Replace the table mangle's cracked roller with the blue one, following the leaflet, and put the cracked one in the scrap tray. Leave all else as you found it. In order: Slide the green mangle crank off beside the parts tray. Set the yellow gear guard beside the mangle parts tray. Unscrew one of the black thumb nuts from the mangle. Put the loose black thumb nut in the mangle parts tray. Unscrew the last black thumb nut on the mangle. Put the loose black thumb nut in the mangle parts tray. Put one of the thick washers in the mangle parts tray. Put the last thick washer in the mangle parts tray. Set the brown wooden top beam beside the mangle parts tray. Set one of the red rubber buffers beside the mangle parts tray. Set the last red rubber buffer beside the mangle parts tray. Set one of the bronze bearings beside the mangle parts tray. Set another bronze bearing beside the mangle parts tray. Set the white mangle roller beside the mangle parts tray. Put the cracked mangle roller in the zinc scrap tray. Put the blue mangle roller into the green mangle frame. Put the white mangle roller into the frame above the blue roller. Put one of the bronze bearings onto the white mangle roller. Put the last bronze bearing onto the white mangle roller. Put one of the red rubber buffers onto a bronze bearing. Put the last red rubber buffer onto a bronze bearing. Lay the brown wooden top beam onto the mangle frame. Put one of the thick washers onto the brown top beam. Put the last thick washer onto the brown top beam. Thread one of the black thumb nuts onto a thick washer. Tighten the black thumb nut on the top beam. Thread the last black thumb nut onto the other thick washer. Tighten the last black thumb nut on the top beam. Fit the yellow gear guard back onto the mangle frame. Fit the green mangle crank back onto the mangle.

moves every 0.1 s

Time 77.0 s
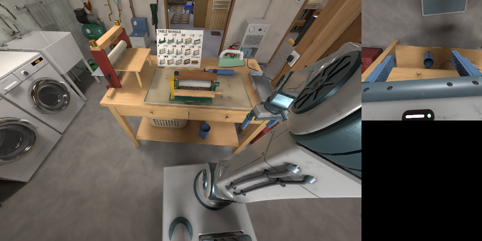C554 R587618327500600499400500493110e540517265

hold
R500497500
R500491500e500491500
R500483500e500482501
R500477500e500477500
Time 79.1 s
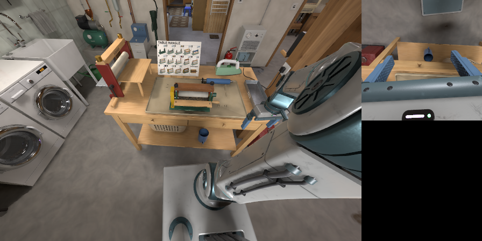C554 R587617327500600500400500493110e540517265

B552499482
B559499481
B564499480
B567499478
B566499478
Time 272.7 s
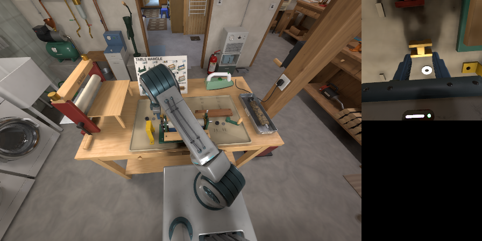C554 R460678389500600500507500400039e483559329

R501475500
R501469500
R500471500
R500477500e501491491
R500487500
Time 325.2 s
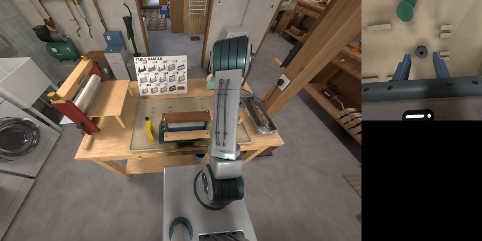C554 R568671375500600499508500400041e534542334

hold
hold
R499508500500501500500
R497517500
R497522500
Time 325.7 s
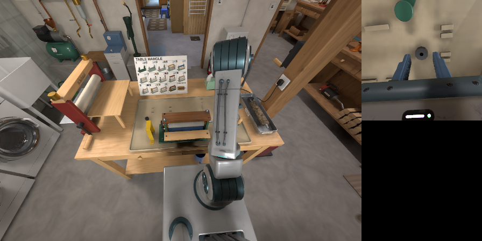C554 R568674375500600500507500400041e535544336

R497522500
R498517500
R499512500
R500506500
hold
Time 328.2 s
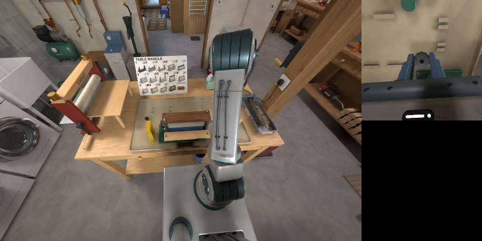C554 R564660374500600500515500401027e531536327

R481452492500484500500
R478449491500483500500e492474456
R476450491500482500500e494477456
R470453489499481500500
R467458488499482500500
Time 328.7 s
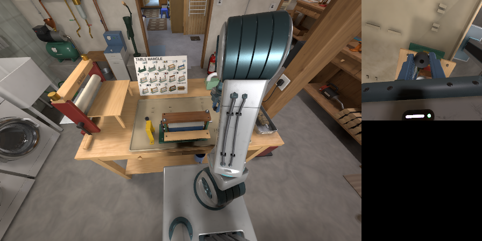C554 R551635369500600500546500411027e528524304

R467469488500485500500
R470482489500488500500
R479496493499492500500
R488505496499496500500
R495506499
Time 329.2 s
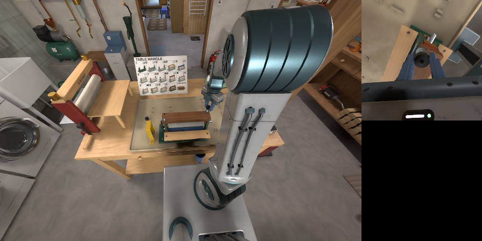C554 R540629365501600500560499420027e529520293

R499502500500499501500
hold
hold
R500502500
R500504500
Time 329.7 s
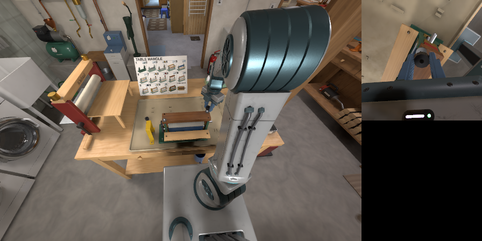C554 R540630365500600500560500420027e529520294

R500506501
R500507501
R500508500
R501507499
R501504500
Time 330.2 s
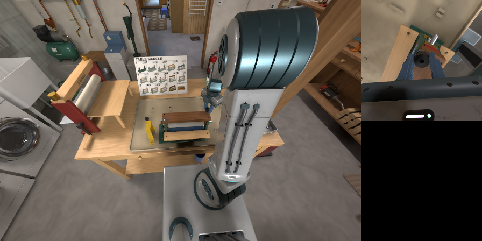C554 R540633365500600500560500420027e528521296

hold
hold
R501501500500521499500
R500501500500542500500
R500502500500554500500e491501501
R500502500500557500500
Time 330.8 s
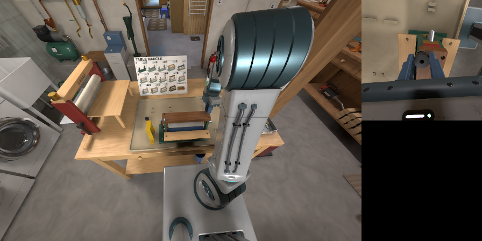C554 R540633365500600500516500401027e526521297

R500502500500558500500
R500502501500559501500
R500502501500559501500e488502503
R500502502500558500500
R500502502500558500500
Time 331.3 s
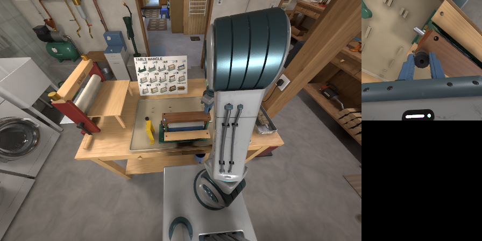C554 R540633365500600500423500436026e521522297

R500502502500559501500
R500502502500559501500e483505504
R501502503500559501500
R501502503500559501500
R501502503500559501500
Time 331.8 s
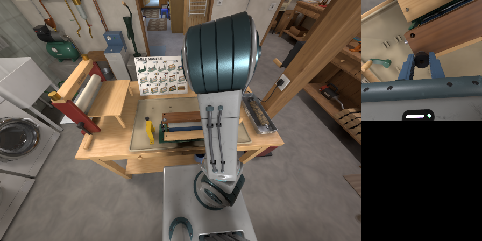C554 R540633365500600500406500535026e514524298

R502502503500559501500e474510507
R502502502500559500500
R502502502500558500500
R502502502500558500500
R503502502500559500500e466520512
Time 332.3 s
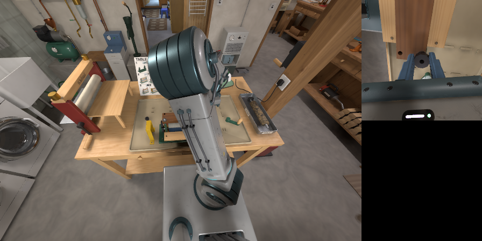C554 R539633365500600500483500599026e500529301

R503503501500559500500
R503503501500559500500
R503503501500559500500
R503503500499559500500e468529514
R502503500499558500500
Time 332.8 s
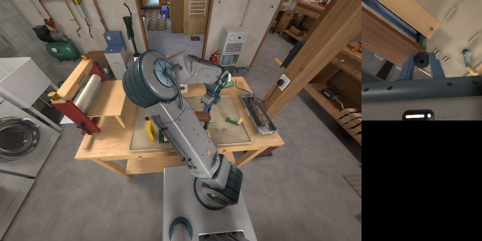C554 R539633366500600500577500563026e483541306

R502503500499558500500
R502503499499559500500
R501503499499559500500e477533516
R501503499499555501500
R501503499499535501500
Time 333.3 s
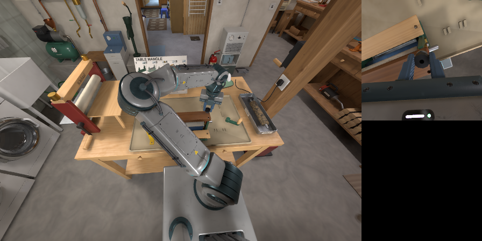C554 R540634366501600501594500467026e471557313

R500503499499514501500
hold
hold
R500503499499497500514
R500503499499491500510
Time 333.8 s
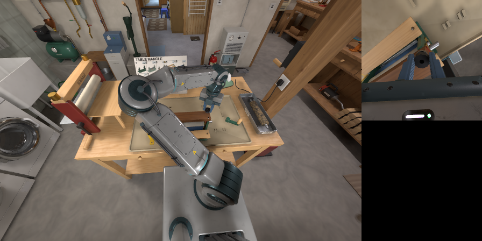C554 R540634366501600500590499457035e470559313

R500502500500472501500
R500499500500454501500e516477491
R501499500500444500500
R500500500500442499500
R500500500501442500500
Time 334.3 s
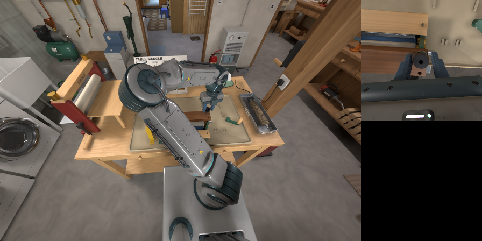C554 R540634365501600500595500532036e478547309

R500499500500442500500
R501499500500442500500e527474489
R500500500500442500500
R500500500501443500500
R501499500501443500500
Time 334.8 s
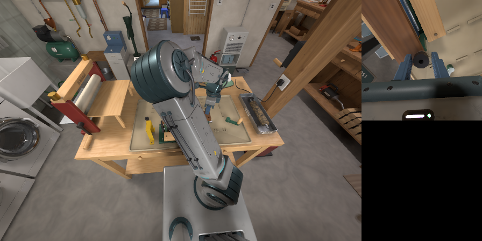C554 R540634365500600500519500598036e493533303

R501499500500442500500e530482492
R500500500500442500500
R500500500500442499500
R500500500501443500500
R500500500500443500500
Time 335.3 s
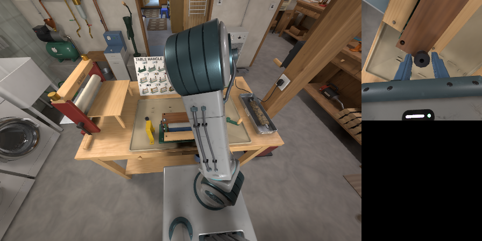C554 R540634366500600500425500566036e509525299

R500500500500442500500e520493496
R500499500500442499500
R500499499500442499500
R500500500500443500500
R501500500500443500500
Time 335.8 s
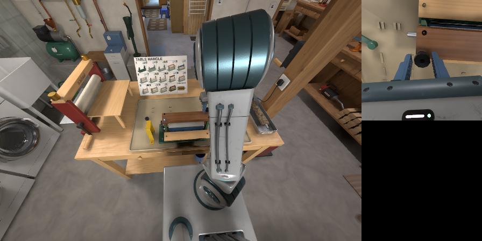C554 R539634365500600500405500468036e519523298

R500500500501442500500
R500500500501442500500e508498498
R500500500500442500500
R500500500500442499500
R501500500500442499500
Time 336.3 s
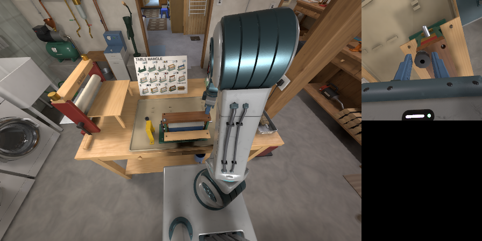C554 R540634365500600500471500404036e525521297

R501500499500446500500
R500500500500466500500
R500499500500487500500
R499499500
hold
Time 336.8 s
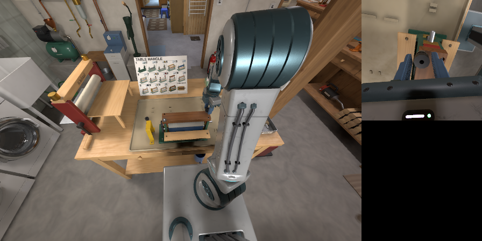C554 R540634365500600500532500405036e527521297

R500501500500501500463
R500500500500503500500
R500500500500509500500
R500500500500527500500
R500500500500546500500
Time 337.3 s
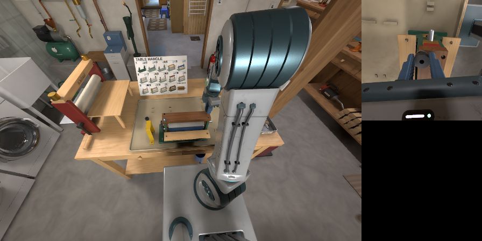C554 R540634365500600500514500401026e527521297

R500500501500556500500e490502501
R500500501500558500500
R500500501500558501500
R500501501500558501500e488502502
R500501502500558500500
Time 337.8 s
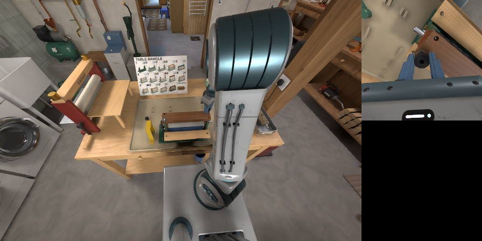C554 R539634365500600500423500437026e522522297

R500501502500558501500
R501501502500558501500
R501501502500558501500e482505504
R501501502500559501500
R501501502500559501500
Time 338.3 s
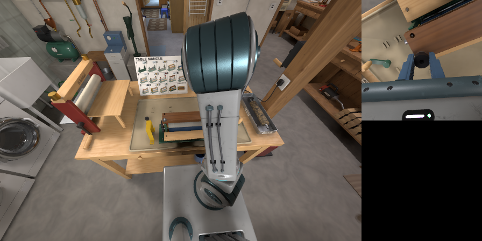C554 R540634365501600500406501535026e514524298

R501501502500558501500e476509506
R502501502500558500500
R502501502500558500500
R502501502500558500500e469515509
R502501501500558500500
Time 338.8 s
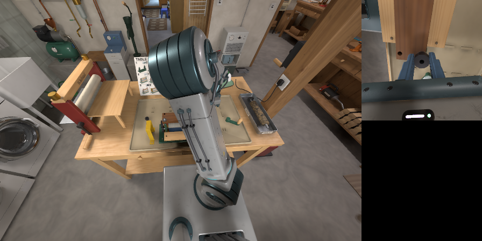C554 R539634365500600500484500599026e500530301

R502501501500558500500
R502501501500558500500e466524512
R502501501500558500500
R502501500500558500500
R502501500500559500500
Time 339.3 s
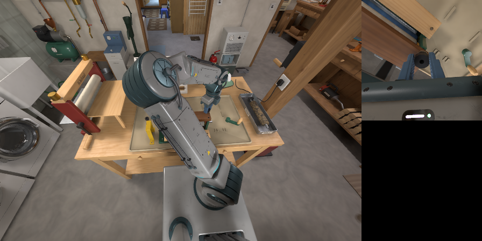C554 R539634365500600500577500564026e483541306

R502501500500559500500e473531515
R502502500500558500500
R501502500500558501500
R501502500500554501500e482530513
R501502500500535501500
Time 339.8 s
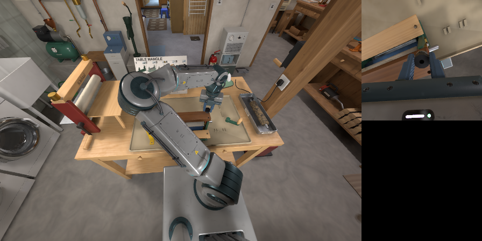C554 R539634365501600500594499466026e471557313

hold
hold
hold
R500501500500497500515
R500501500500491500510
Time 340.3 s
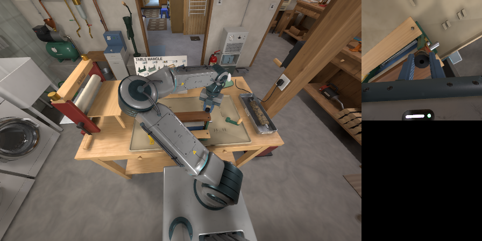C554 R540634366501600500590499456026e470559313

R500501500500472501500
R501501499500453501500
R501500500500444500500
R500500500500442499500
R500500500500442499500e523473488
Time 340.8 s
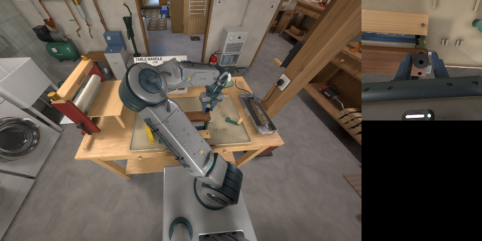C554 R540634365500600500595500532036e478547309

R500500500500442500500
R501499500500442500500
R500499500501442500500e529476489
R500500500501443500500
R500500500500443500500
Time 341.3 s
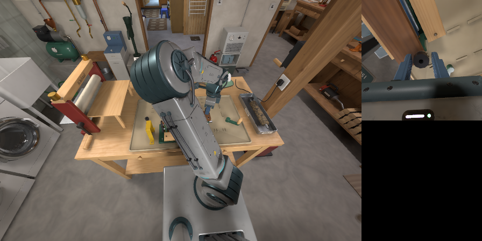C554 R540635366500600500519500598036e493534303

R500499500500442500500
R501499500500442500500
R500500499500442500500
R500500500500443500500e525490494
R500499500501443500500
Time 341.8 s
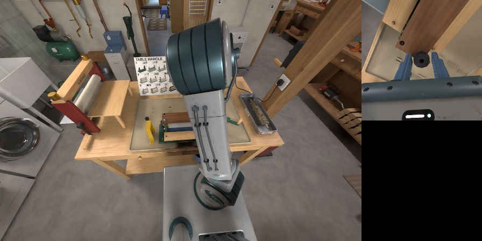C554 R540634365500600500425500566036e509525300

R500499500501442499500
R501500500500442499500
R500500500500443499500e514496499
R500500500500443500500
R500500499500442500500
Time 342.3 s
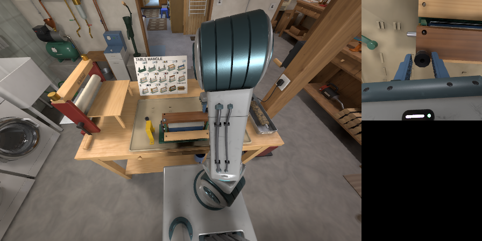C554 R539634365501600500402501478036e519523298

R501500500500442500500
R500500500500442500500
R500500500500442500500
R500499500500442500500
R500499500501442500500e505499498
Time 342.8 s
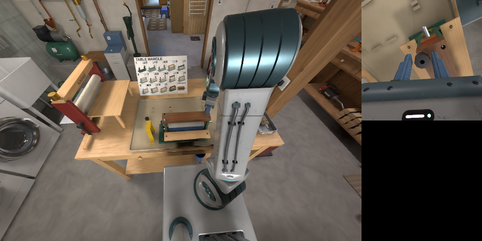C554 R540634365500600500481500402036e526522297

R500500500501446499500
R499500500500466499500
R500500500500487500500
hold
hold
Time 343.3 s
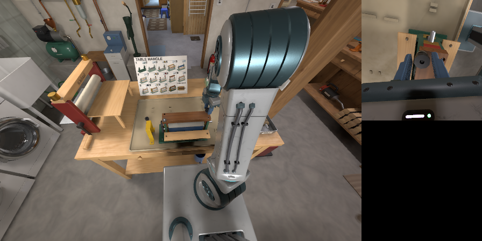C554 R540634365500600500532500405036e527521297

R500500500500503500463
R500500500500509500500
R500500500500528500500
R500500500500547500500
R500500501500556500500
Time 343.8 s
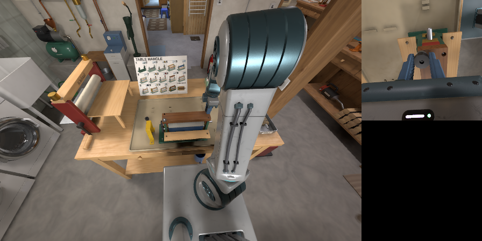C554 R540634365500600500495500400026e526521297

R500500501500558501500
R500500501500558501500e488502502
R500500501500558501500
R500500501500558501500
R500500502500558501500
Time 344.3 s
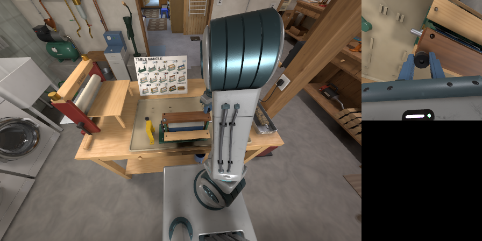C554 R540634365501600500411501454026e520522298

R501500502500558501500e484505504
R501501502500558501500
R501501502500558501500
R501501502500558501500
R501501502500558501500e476509505
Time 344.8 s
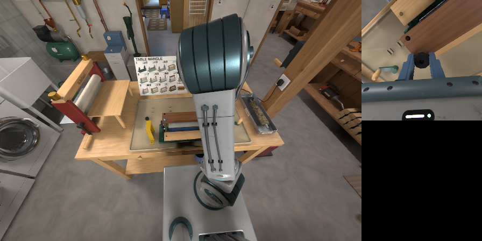C554 R539634365501600499416501554026e512525299

R501501502500558500500
R502501502500558500500
R502501502500559500500e469515509
R502501501500559500500
R502501501500558500500e465521511
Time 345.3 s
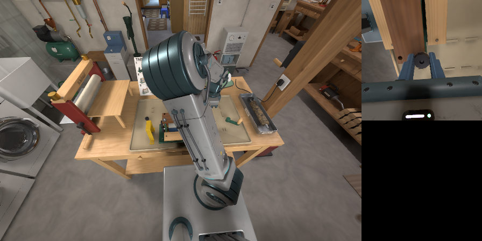C554 R539634365500600500505500600026e497531302

R502501501500558500500
R502501501500558500500
R502501500499558500500
R502501500499558500500
R502501500499558500500e472532515
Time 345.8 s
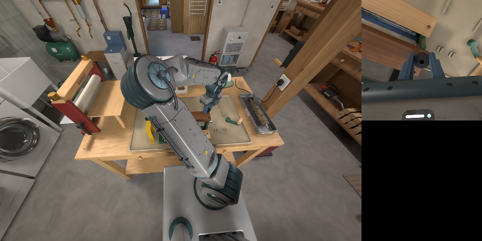C554 R539634365500600500584500555026e481544307

R501501500499558501500
R501501500499558501500
R501501500499554501500
R501501500500535500500
R501501500500514500500
